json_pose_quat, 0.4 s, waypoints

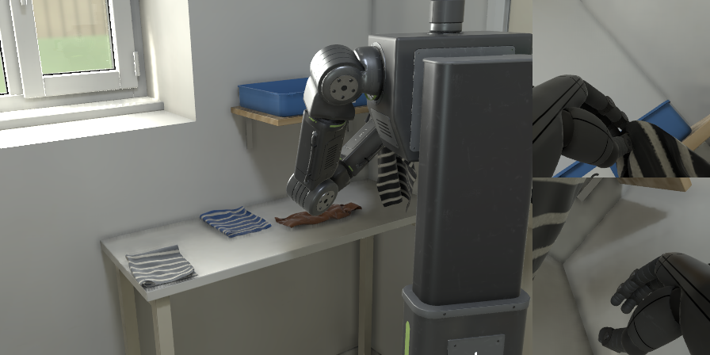R 515 -215 909, 61 -3 -79, 79 -6 61, 24, tips 13 21 105, 18 57 106, 3 58 105, -11 58 102, -23 60 92. L 493 -49 1169, 89 -12 -44, -43 7 -90, 0, tips 13 -37 102, 17 -49 105, 3 -48 105, -11 -43 102, -23 -44 92. Base. Camera -1037 499 1420, 95 -13 -29, -14 -99 -3
{"right": {"position": [0.515, -0.215, 0.909], "rotation": [0.233, 0.693, 0.644, 0.225], "gripper": 0.024, "thumb": [0.013, 0.021, 0.105], "index": [0.018, 0.057, 0.106], "middle": [0.003, 0.058, 0.105], "ring": [-0.011, 0.058, 0.102], "little": [-0.023, 0.060, 0.092]}, "left": {"position": [0.493, -0.049, 1.169], "rotation": [0.350, -0.554, 0.641, -0.399], "gripper": 0.000, "thumb": [0.013, -0.037, 0.102], "index": [0.017, -0.049, 0.105], "middle": [0.003, -0.048, 0.105], "ring": [-0.011, -0.043, 0.102], "little": [-0.023, -0.044, 0.092]}, "base": [0.000, 0.000, 0.000]}

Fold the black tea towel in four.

{"right": {"position": [0.513, -0.207, 0.912], "rotation": [0.236, 0.693, 0.644, 0.223], "thumb": [0.012, 0.021, 0.105], "index": [0.018, 0.058, 0.106]}, "left": {"position": [0.491, -0.039, 1.171], "rotation": [0.349, -0.555, 0.640, -0.402], "thumb": [0.015, -0.051, 0.096], "index": [0.017, -0.038, 0.101], "middle": [0.004, -0.043, 0.103]}, "base": [-0.041, 0.079, 0.177]}
